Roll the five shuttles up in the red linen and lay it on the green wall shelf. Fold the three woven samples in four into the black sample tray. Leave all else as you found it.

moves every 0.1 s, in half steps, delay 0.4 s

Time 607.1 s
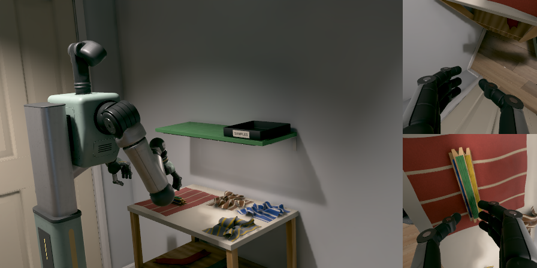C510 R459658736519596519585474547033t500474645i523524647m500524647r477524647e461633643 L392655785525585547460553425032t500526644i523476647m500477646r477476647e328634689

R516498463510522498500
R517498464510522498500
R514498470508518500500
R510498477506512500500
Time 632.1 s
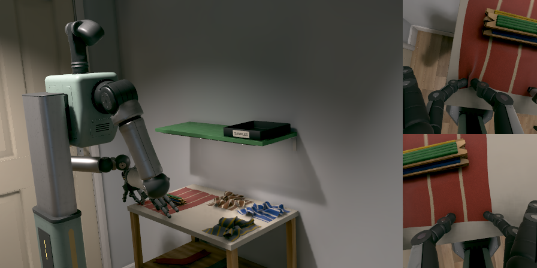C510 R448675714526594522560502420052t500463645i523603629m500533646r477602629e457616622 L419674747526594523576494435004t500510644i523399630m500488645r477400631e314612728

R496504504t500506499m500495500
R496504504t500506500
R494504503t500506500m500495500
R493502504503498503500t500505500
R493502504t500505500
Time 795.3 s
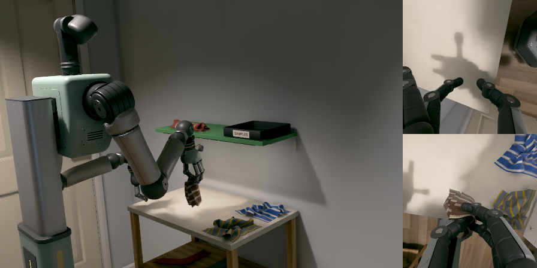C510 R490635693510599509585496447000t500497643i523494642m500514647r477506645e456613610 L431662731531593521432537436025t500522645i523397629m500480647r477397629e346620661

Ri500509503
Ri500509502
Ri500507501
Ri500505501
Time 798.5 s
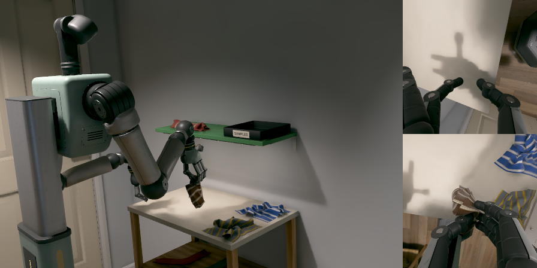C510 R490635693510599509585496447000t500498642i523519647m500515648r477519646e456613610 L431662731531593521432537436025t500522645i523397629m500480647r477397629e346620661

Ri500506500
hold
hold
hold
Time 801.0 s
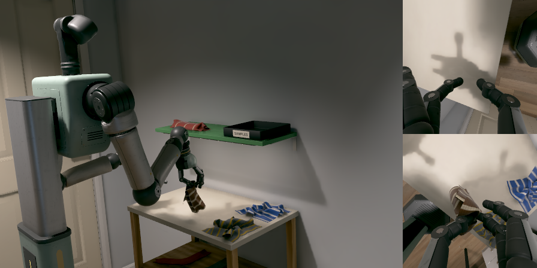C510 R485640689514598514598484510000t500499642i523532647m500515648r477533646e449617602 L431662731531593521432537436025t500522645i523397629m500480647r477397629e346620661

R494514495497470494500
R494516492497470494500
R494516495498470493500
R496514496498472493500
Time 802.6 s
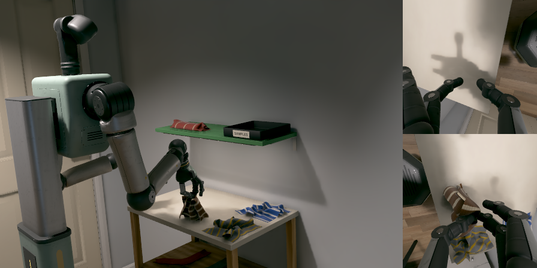C510 R486653689517597516572476566000t500500641i523532647m500516648r477533646e447618599 L432662731531593521432537436025t500522645i523397629m500480647r477397629e346620661

R521518519500500500500
R521518519
R521518519499500501500
R521518519
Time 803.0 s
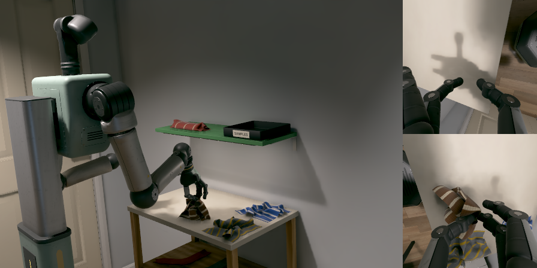C510 R490659693517597516571477567000t500500641i523532647m500516648r477533646e449617602 L431662731531593522433537436025t500522645i523397629m500480647r477397629e346620661

R519516518499500501500
R522518518499500501500
R521518519
R521518519499500501500
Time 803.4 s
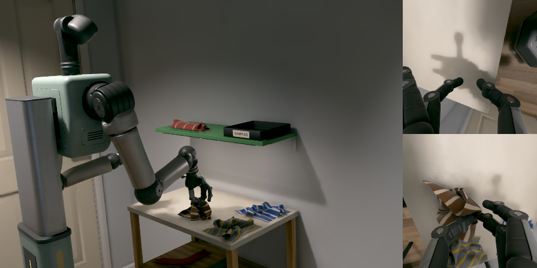C510 R495663698516598515571478567000t500500641i523532647m500516648r477533646e452615607 L431662731531593522432537436025t500522645i523397629m500480647r477397629e346620661

R521516519
R522514520499500501500
R522512520499500501500
R520510516
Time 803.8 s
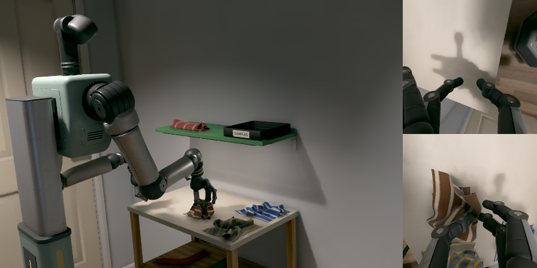C510 R499668702515598514571480567000t500500641i523532647m500516648r477533646e456612613 L431662731531593521432537436025t500522645i523397629m500480647r477397629e346620661

R517508513499500501500
R510504510
R507502507
hold
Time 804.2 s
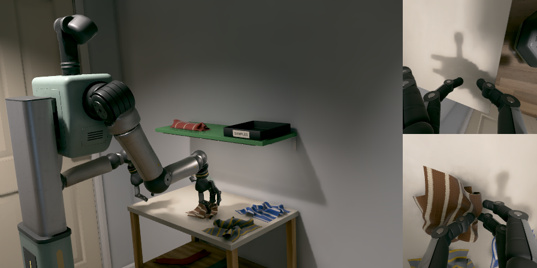C510 R504671707513598512572482567000t500500641i523532647m500516648r477533646e460608619 L431662731531593521433537436025t500522645i523397629m500480647r477397629e345620661

hold
hold
hold
hold
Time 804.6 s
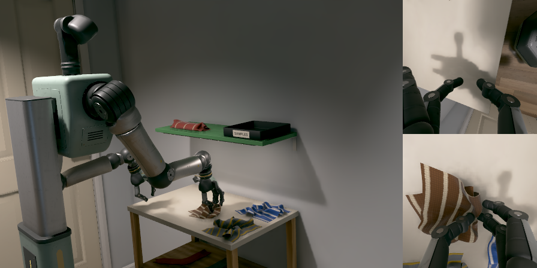C510 R507673709513599511572483568000t500500641i523532647m500516648r477533646e461606622 L431662731531593521432537436025t500522645i523397629m500480647r477397629e345620661

R500498500t500490501i500485500m500502498r500485500
Rt500471504i500489500m500507498r500489501
R501496501t500465503i500493499m500510497r500493500
Rt500477503i500499500m500508500
Rt500494501i500501500m500503501
R503498500t500502500m500501501r500499500
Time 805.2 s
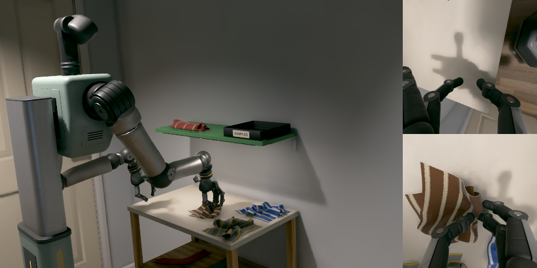C510 R507673709513599512572483568001t500497642i523526647m500516647r477527647e461606622 L431662731531593521432537436025t500522645i523397629m500480647r477397629e345620661

R510496507t500509498i500497499m500498499r500496499
R513494512t500514496i500494498m500494498r500493498
R513490512503500500500t500501500i500501500m500499500r500501500
R513484509504500498500
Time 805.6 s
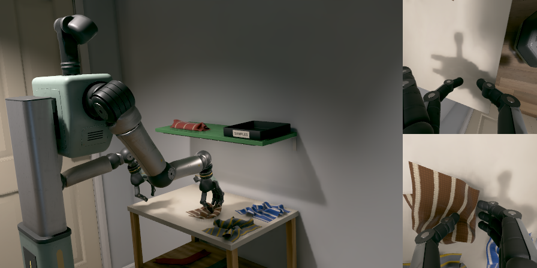C510 R507673709513599512572483568035t500472645i523523647m500524647r477523647e462606622 L431662731531593521433537436025t500522645i523397629m500480647r477397629e345620661

R508472500507500493500
R505460491510500490500
R505460486510500490500
R507464487508500491500
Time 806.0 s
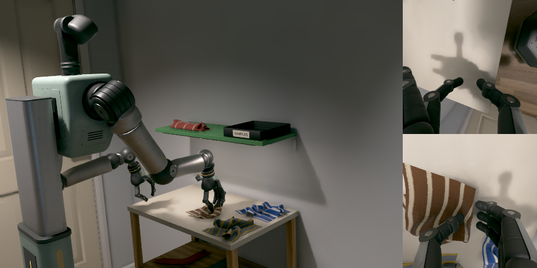C510 R510671712513598513572482567024t500480644i523521646m500521646r477520646e463604625 L432662731531593521432537436025t500522645i523397629m500480647r477397629e345620661

R508470483505500494500
R508474480503500497500
R509476476503500497500
R507478471
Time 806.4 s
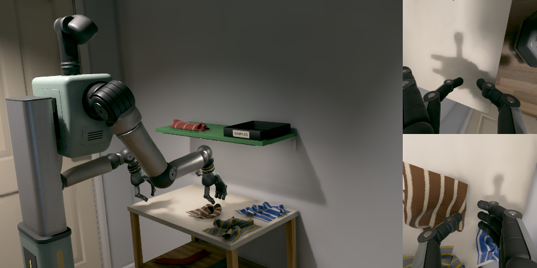C510 R512663711520596519570473566029t500476645i523523646m500522646r477522646e463607618 L431662731531593522433537436025t500522645i523397629m500480647r477397629e345620661

R506478467
R506480464501500499500
R506482459
R505484456501500499500
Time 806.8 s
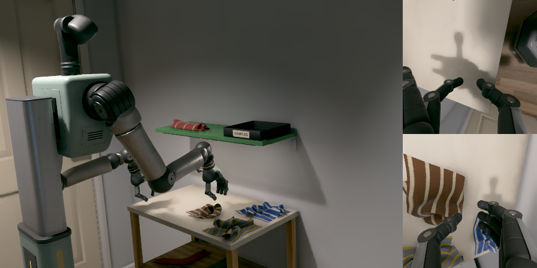C510 R514658706522595521569469565029t500476645i523523646m500522646r477522646e462610614 L431662731531593521432537436025t500522645i523397629m500480647r477397629e346620661

R505486453
R504488452501500499500
R504492455
R503496459501500499500
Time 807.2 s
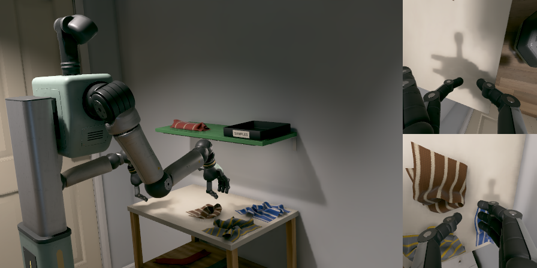C510 R516654698523595522569468565029t500476645i523523646m500522646r477522646e458613608 L431662731531593521432537436025t500522645i523397629m500480647r477397629e346620661

R502498469
R501498479
R501498490
hold
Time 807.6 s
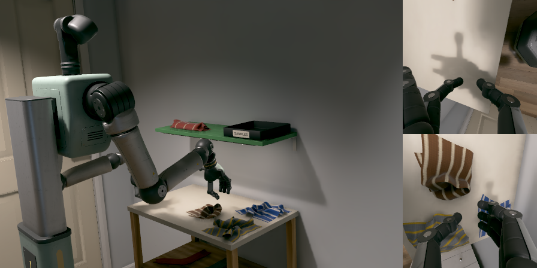C510 R517652688524594523569466565029t500476645i523523646m500522646r477522646e454616602 L431662731531593521432537436025t500522645i523397629m500480647r477397629e346620661

R499498499
hold
hold
L504498498499494499500
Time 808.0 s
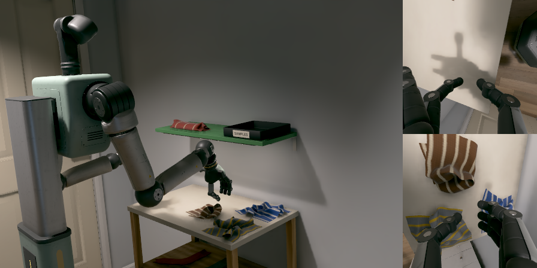C510 R518652685524594524568466565029t500476645i523523646m500522646r477522646e453616601 L432662731531593521432537436025t500522645i523397629m500480647r477397629e346620661

L513498498496488499500
L523500499496482499500
L530500497494476497500
L534498496493474496500
L539498493490470496500
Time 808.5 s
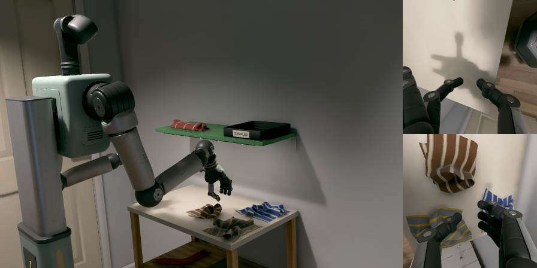C510 R517652684524594524568466565029t500476645i523523646m500522646r477522646e453616601 L432662731530593522435537434025t500522645i523397629m500480647r477397629e346620663

L542500490490468496500
L545500490493470496500
L545500490493470496500
L546500488490470496500
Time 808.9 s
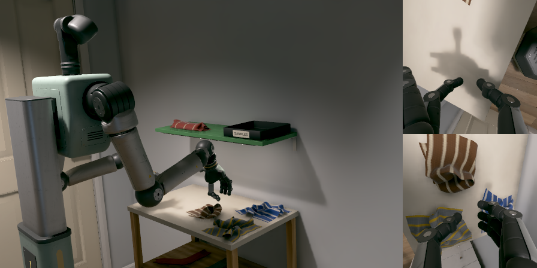C510 R518652685524594524568466565029t500476645i523523646m500522646r477522646e453616601 L439662731528593522449534421025t500522645i523397629m500480647r477397629e348620672

L546500486490470496500
L548502484493470496500
L550502484493470496500
L550502484493472496500
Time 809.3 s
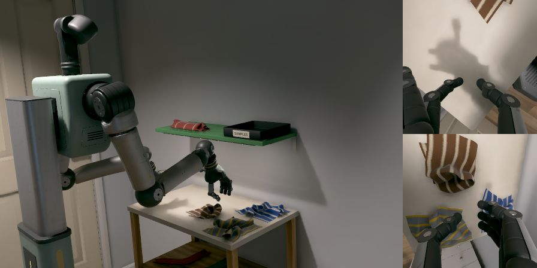C510 R518652685524594524568466565029t500476645i523523646m500522646r477522646e453616601 L449662729525594522470529409025t500522645i523397629m500480647r477397629e354620680

L557504479494480497500
L561508478
L564516475499498499500
L561522475
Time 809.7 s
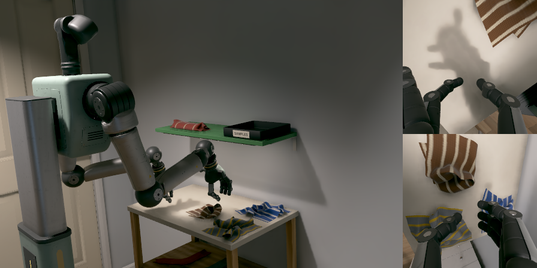C510 R518652685524594524568466565029t500476645i523523646m500522646r477522646e453616601 L460663726523595522493524403025t500522645i523397629m500480647r477397629e364618685

L543524477
L523526484
L510526490
L503520494
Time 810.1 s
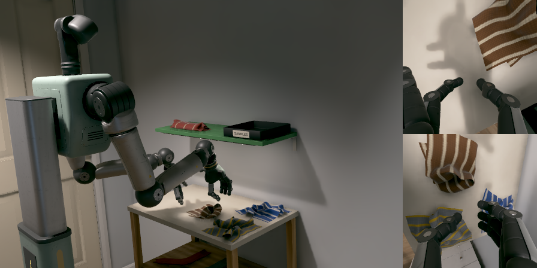C510 R518652685524594524568466565029t500476645i523523646m500522646r477522646e453616601 L474667721522595521500521402025t500522645i523397629m500480647r477397629e377616685

L500512494
L500502492
L501502487
L501500484
